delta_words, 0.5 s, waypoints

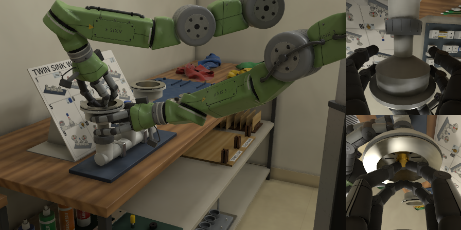R -183 297 1048, 28 88 37, -80 0 60, 6, tips 17 -10 146, 18 12 146, -18 5 145, -18 -5 145. L -182 347 1036, -94 21 28, -29 0 -96, 82, tips 18 49 147, 18 -49 147, -18 -52 146, -18 51 146. Base. Camera 492, 0 31 95, 100 0 0

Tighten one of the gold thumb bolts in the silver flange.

R right 2 up 7 near 1 cw 8 open 12t501492501i500506500m500511502r500488502 L right 0 open 1t500500500i500500500m500532497r500474498 B500500500
